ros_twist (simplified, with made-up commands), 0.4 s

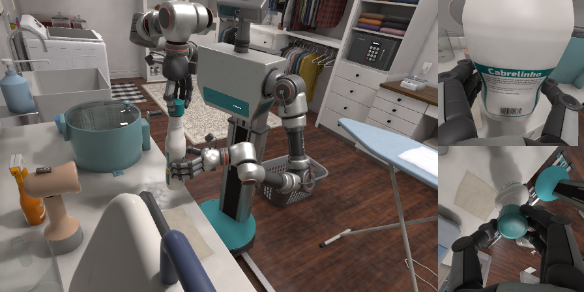R 533 117 1256, 0 -1 -100, -92 -40 1, 42, tips 0 -28 144, 23 23 145, 0 32 147, -23 20 145. L 530 117 1052, 71 -70 -12, -70 -71 0, 89, tips 0 56 146, 23 -52 147, 0 -50 147, -23 -55 147. Camera 1034 656 1570, -69 -50 -52, -63 77 9

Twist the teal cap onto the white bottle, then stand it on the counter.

right_twist: {linear: {x: 0.000, y: 0.000, z: -0.051}, angular: {x: 0.00, y: 0.00, z: 0.00}}
right_gripper: {position: 0.027}
right_thumb: {thumb_x: 0.000, thumb_y: 0.000, thumb_z: 0.000}
right_index: {index_x: 0.000, index_y: 0.000, index_z: 0.000}
right_middle: {middle_x: 0.000, middle_y: 0.000, middle_z: 0.000}
right_ring: {ring_x: 0.000, ring_y: 0.000, ring_z: 0.000}
left_twist: {linear: {x: 0.000, y: 0.000, z: 0.000}, angular: {x: 0.00, y: 0.00, z: 0.00}}
left_gripper: {position: 0.074}
left_thumb: {thumb_x: 0.000, thumb_y: 0.000, thumb_z: 0.000}
left_index: {index_x: 0.000, index_y: 0.000, index_z: 0.000}
left_middle: {middle_x: 0.000, middle_y: 0.000, middle_z: 0.000}
left_ring: {ring_x: 0.000, ring_y: 0.000, ring_z: 0.000}
